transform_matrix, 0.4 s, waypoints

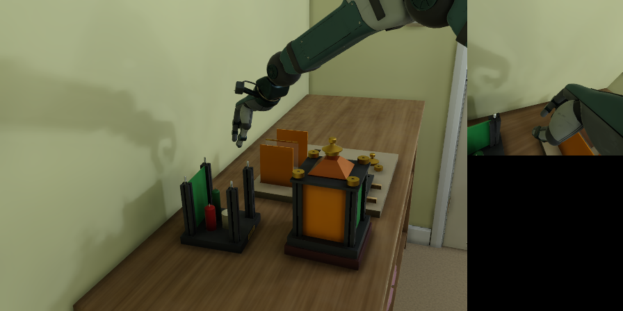R 344 -707 974, 33 -4 -94, -7 -100 2, 12, tips 15 27 124, 16 66 126, 6 43 74. Base. Camera 664 258 1353, -28 -88 -38, -94 33 -6
matrix: 0.941 -0.066 0.332 0.344 -0.057 -0.998 -0.037 -0.707 0.333 0.015 -0.943 0.974; gripper: 0.012; thumb: 0.015 0.027 0.124; index: 0.016 0.066 0.126; middle: 0.006 0.043 0.074
base: 0.000 0.000 0.000

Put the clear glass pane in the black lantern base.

matrix: 0.754 -0.402 0.519 0.269 -0.324 -0.916 -0.238 -0.740 0.571 0.011 -0.821 0.966; gripper: 0.013; middle: 0.006 0.043 0.073
